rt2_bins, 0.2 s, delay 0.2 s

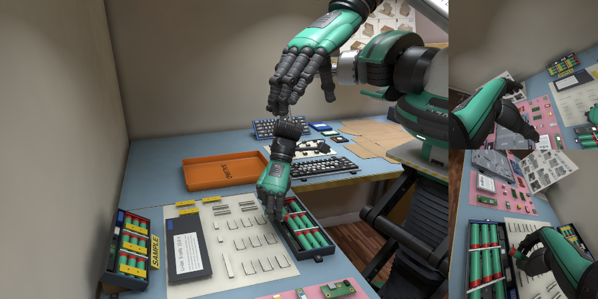R 443 -155 61, -1 0 -100, 79 61 -1, 13, tips 15 33 124, 24 61 125, 7 61 126, -10 41 57, -22 41 52. L 519 -10 408, 0 0 -100, -100 0 0, 96, tips 15 12 123, 21 -106 124, 4 -106 125, -13 -107 122, -28 -104 102. Base. Camera 833 347 531, -39 -82 -41, -90 44 -3

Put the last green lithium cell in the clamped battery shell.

0 120 123 127 129 128 184 255 127 128 128 128 128 128 128 128 128 127 129 127 128 128 128 128 128 128 128 128 128 0 128 128 128 128 128 128 128 128 128 128 128 128 128 128 128 128 128 128
